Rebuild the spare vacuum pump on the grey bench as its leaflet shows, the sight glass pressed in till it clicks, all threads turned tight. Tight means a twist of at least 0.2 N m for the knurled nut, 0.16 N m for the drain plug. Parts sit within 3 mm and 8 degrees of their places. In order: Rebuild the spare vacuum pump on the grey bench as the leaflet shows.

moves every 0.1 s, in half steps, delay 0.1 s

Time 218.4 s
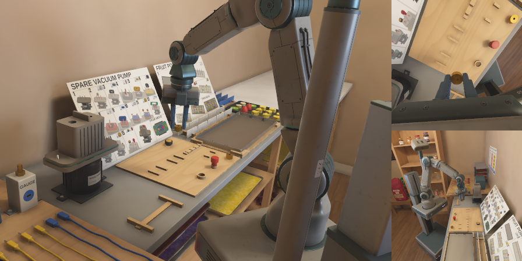C521 R490599508500600500600500506024e546502451

R409456444
R408458443498502499500
R408460443
R407462440499502502500e459514484
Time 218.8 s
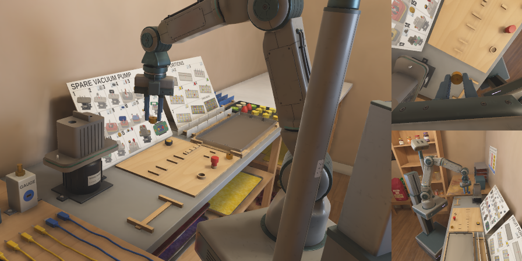C521 R474591498501600500600499504024e542503450

R407462440499502502500
R407464440500504500500
R406466442
R407468440499502502500
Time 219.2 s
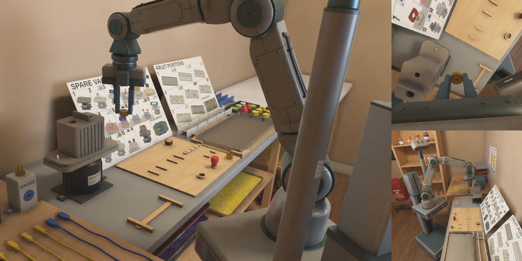C521 R452582484501600500600499502024e530508446

R405472440499502502500
R405476440
R403482439500502500500
R409494441
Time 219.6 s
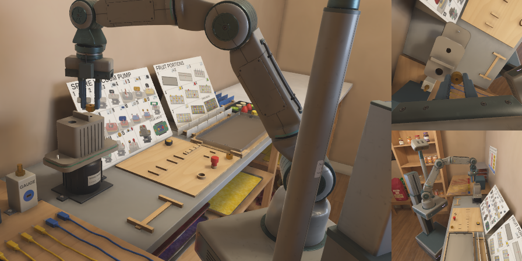C521 R432577471501600500600499501024e516517444

R415510447501502503500
R435532461499502502500
R466554479
R489568495
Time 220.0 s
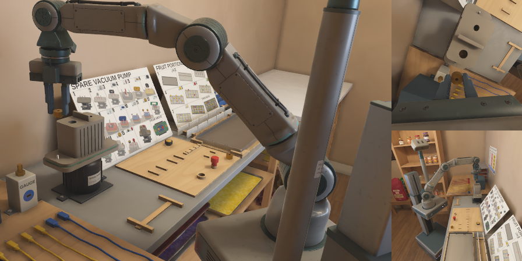C521 R418583463501600500600499500024e504527443

R500570500
R500568500
R500566500
R502556501
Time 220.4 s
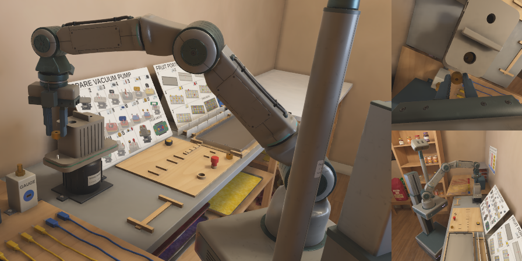C521 R418598462500600499600500500024e503528442

R502544501
R502528501
R500512500
hold
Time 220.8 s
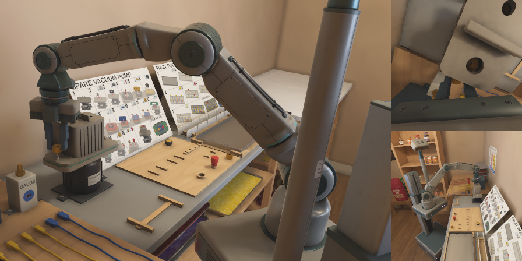C521 R418604462500600499600500500024e502529442

hold
R500504500
R502510501
R502512501
R500512500
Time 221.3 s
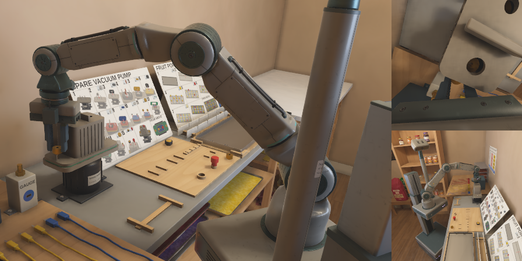C521 R418606462500600499600500500024e502529442

R500510500
R500510500
R500506500
hold
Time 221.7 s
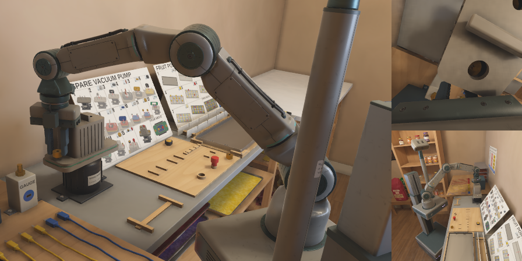C521 R418608462500600500600500500024e502529442

hold
R502502501500542500500
R502502501500584500500
R502502501500604500500
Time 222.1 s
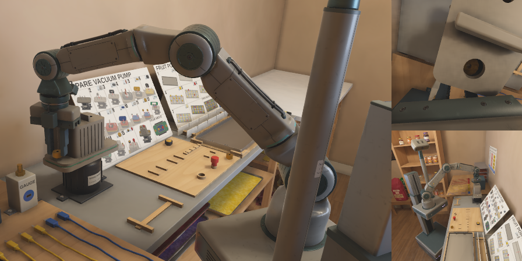C521 R418608463500600500596500472024e501530441

R502500501501604498500
R502500501501604498500e491508469
R502500501500598500500
R503500499500564500500
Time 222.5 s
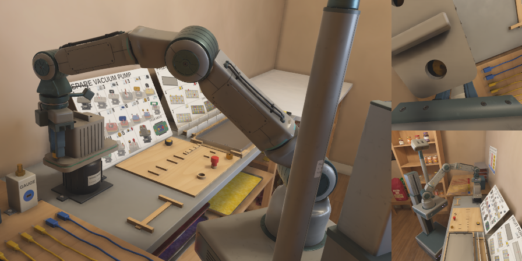C521 R418608463500600500553500415024e500531435

hold
hold
hold
R502500501500500500510
R502500501500500500508
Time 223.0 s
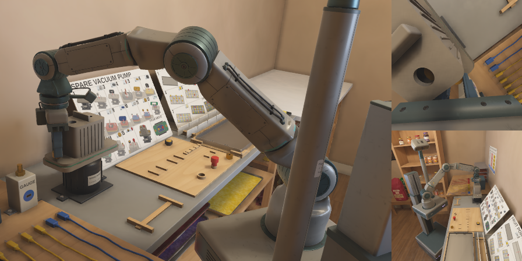C521 R418608463500600500543500410024e500531435

hold
hold
R500496500501474498500
R500492500504430496500
